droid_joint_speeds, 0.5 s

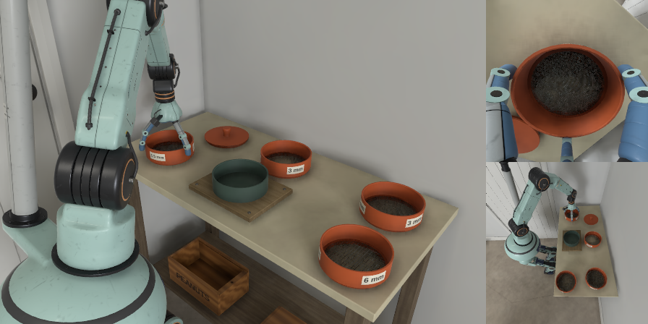R joints -39 29 99 -11 44 -44, 374 322 38, 0 -1 -100, 0 100 -1, 142, tips 0 -87 143, 75 43 143, -75 43 143. Torso joints 156. Base. Camera -350 -652 655, 64 58 -50, 67 -74 0

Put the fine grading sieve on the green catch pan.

[0.00, 0.00, 0.00, 0.00, 0.00, 0.00, 0.06, 0.000, 0.064, 0.017, -0.082, -0.048, 0.020, 0.085, -0.048, 0.020, 0.000, 0.000, 0.000, 0.000]
